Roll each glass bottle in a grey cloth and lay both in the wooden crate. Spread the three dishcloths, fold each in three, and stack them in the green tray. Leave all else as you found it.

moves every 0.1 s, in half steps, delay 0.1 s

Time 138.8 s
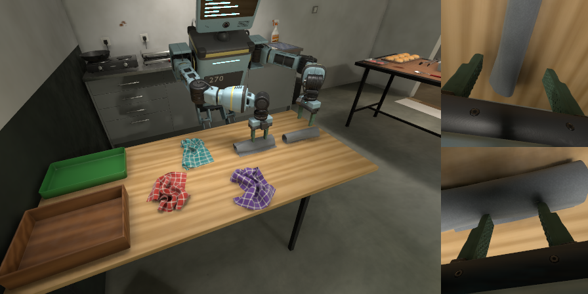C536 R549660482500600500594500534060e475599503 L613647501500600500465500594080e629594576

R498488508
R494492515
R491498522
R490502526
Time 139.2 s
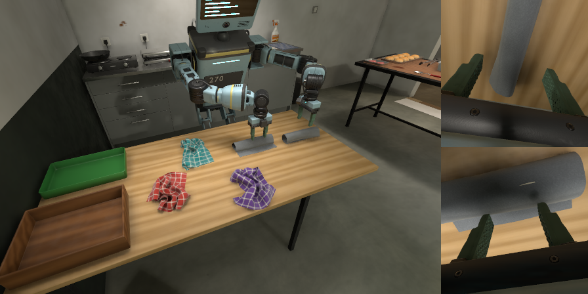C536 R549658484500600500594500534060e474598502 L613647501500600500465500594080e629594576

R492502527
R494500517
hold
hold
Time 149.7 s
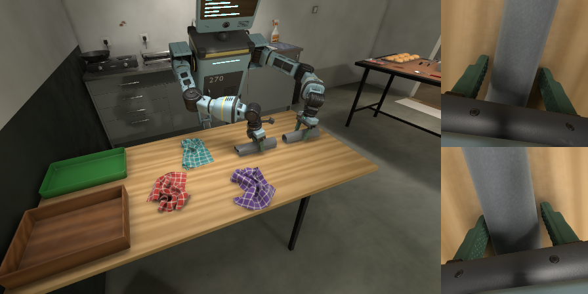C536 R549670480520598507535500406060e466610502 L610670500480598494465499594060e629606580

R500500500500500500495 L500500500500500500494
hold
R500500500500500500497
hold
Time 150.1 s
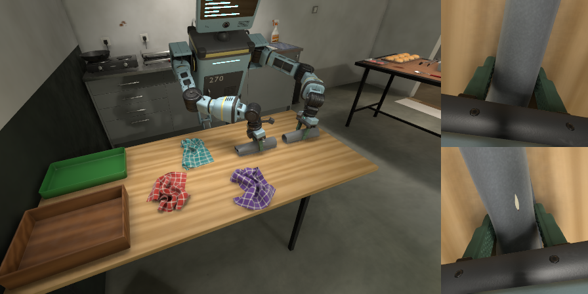C536 R549670480520598508535500406050e466610502 L610670500480598494465499594050e629606580

R500500500500500500494 L500500500500500500493
hold
R500500500500500500490 L500500500500500500490
hold
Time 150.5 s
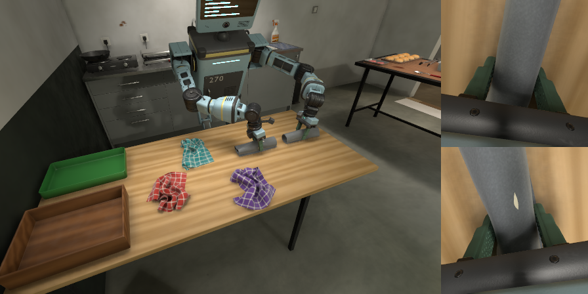C536 R549670480520598508535500406049e466610502 L610670500480598494465499594049e629606580

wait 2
R500490500 L500490500
R498480500 L500480500
R497470497 L498470500
R492466498 L494466499
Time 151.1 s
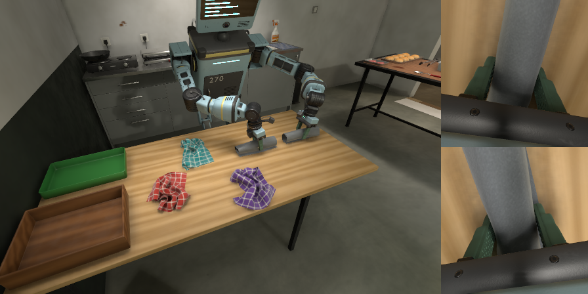C536 R549669480520598508535500406049e466609502 L610668500481598494465499594049e629606580

R486458497 L492458498
R479452493 L491454496
R474448490 L487452495
R471446491 L485450494
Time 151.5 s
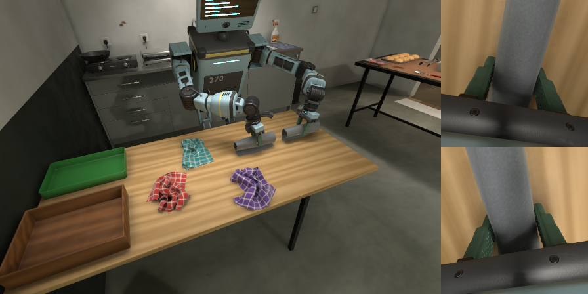C536 R546660479520598507535500406049e462605500 L608660499481598493465499594049e630603580

R469444491 L484448496
R467446490 L484448496
R468446488 L483448494
R470446489 L483448494
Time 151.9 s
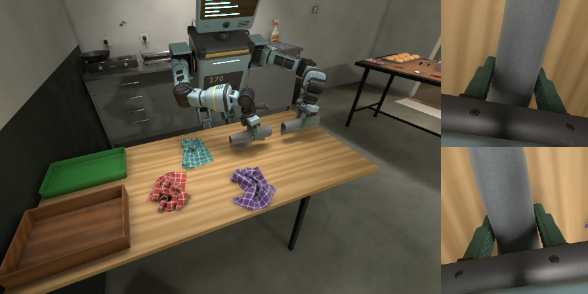C536 R540649476520598507535500406049e456600497 L605650498481598493465499594049e630599578

R469444491 L483448494
R467446490 L485450494
R468444488 L485450494
R470446489 L485448494
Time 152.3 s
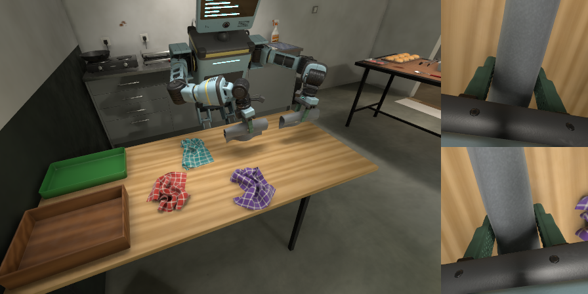C536 R532636473520598507535500406049e449594495 L601638497481598494465499594049e629593575

R470444489 L485448494
R471450491 L487452495
R481468495 L492470498
R492488498
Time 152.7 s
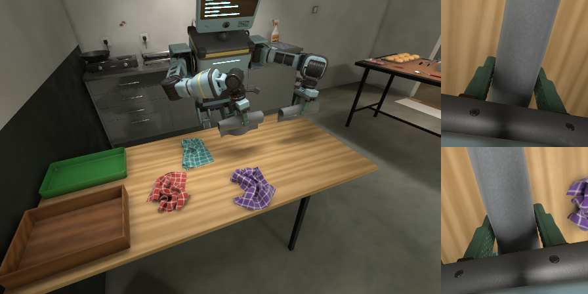C536 R527627471520598507535500406049e445590495 L599629496481598494465499594049e628590573

hold
hold
hold
hold
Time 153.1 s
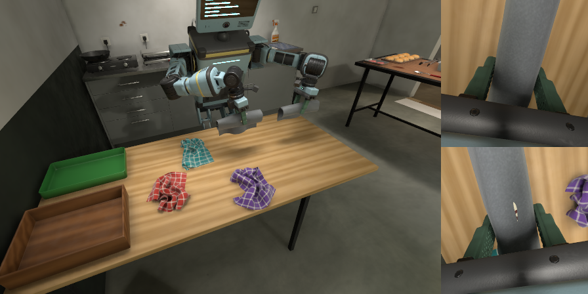C536 R526625471519598507535500406049e445589495 L598628495480598493465499594049e627589573

hold
hold
hold
hold
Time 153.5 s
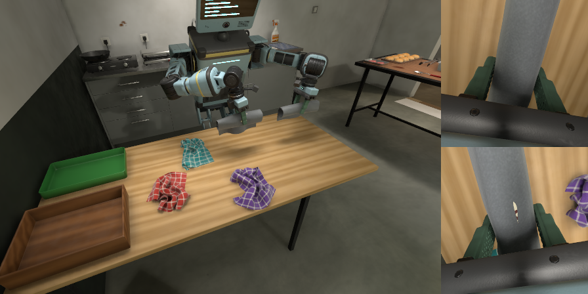C536 R526625471520598507535500406049e445589495 L598628495480598493465499594049e627589573

hold
hold
hold
hold
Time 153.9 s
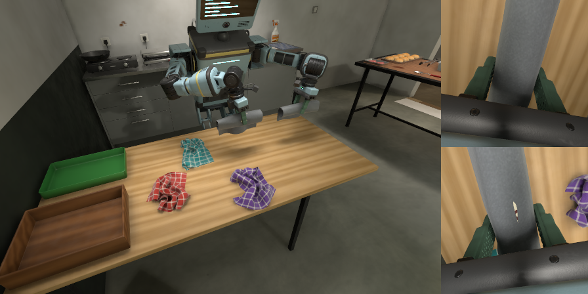C536 R526625471520598507535500406049e445589495 L598628495480598493465499594049e627589573

hold
B500499500
B500498500
B500497500
B501496500
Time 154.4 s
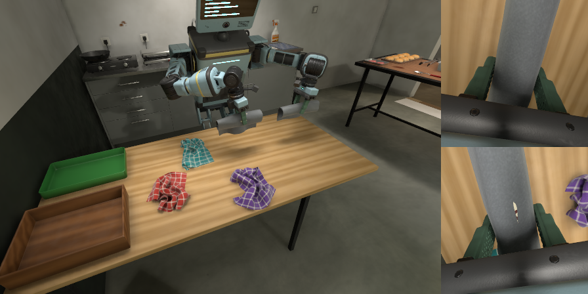C536 R525625471519598507535500406049e444589494 L598628495480598493465499594049e627589573

B501495500
B501494500
B500493500
R500496502 L498496501 B501492500
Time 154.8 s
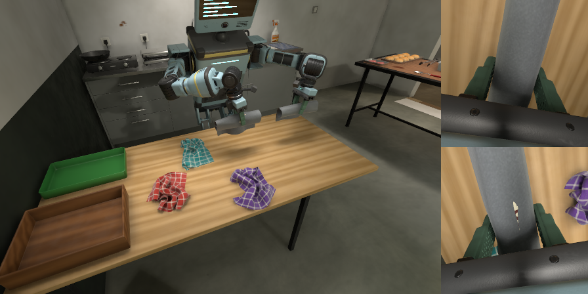C536 R524625470519598507535500406049e443589493 L596628494480598493465499594049e625589572

B501492500
B501491500
B501490500
B501490500
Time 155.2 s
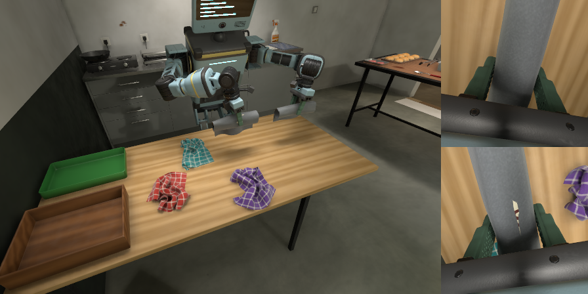C536 R520625468520598507535500406049e439589492 L593628493480598493465499594049e622589570

B501490500
B501490500
B501489500
B501489500
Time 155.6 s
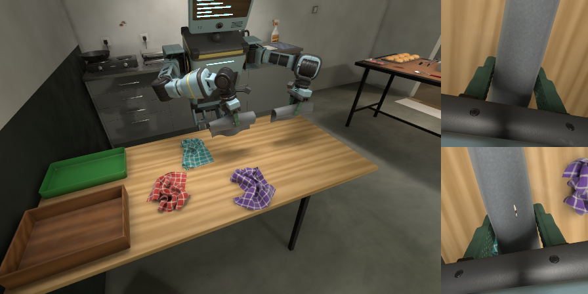C536 R516625466520598507535500406049e436589490 L589627491480598493465499594049e618589568

B501489500
B501490500
B501490500
B501491500
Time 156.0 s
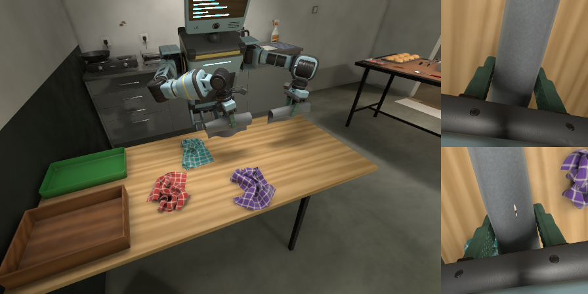C536 R512625464520598507535500406049e431589488 L584627489480598493465499594049e614589566

B501491500
B501492500
B501493500
B501494500
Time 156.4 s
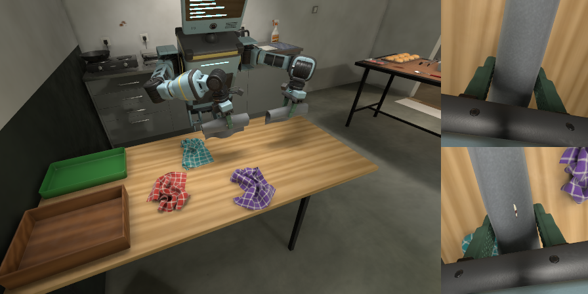C536 R509625463520598507535500406049e428589486 L581627487480598493465499594049e610589564

B501494500
B500495500
B500496500
hold
